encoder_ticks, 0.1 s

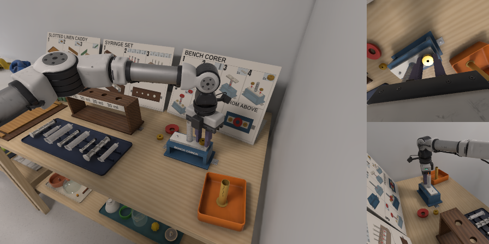R joints 4 100 101 68 76 84 -48, 748 -384 86, 0 0 -100, -37 -93 0, 26. Torso joints 660. Base. Camera 272 -501 529, 74 29 -60, 36 -93 -1
2091,3188,3193,2820,2918,3004,1498,26,660,0,0,2048

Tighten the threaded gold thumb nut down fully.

2088,3177,3176,2822,2936,3012,1816,20,660,0,0,2048
